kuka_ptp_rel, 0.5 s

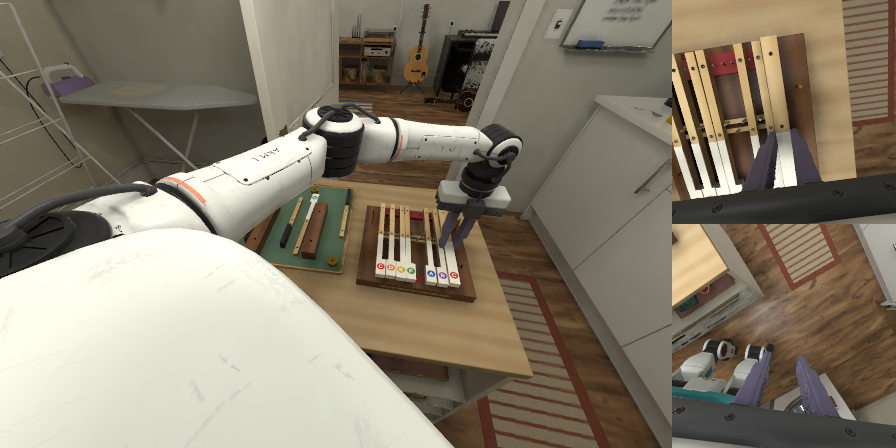R joints 87 70 -56 130 -70 114 -116, 310 -290 1075, 0 0 -100, -1 -100 0, 40. L joints 87 19 -96 51 -88 82 70, 611 179 882, 0 0 -100, 61 -79 0, 21. Torso joints 376. Base. Head 48 44. Camera 125 61 1348, 48 53 -70, 75 -67 0

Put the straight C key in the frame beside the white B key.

L: PTP_REL {A1 -0.09, A2 -0.06, A3 0.00, A4 -0.16, A5 0.01, A6 -0.03, A7 -0.10}
L: GRIP(33.9)
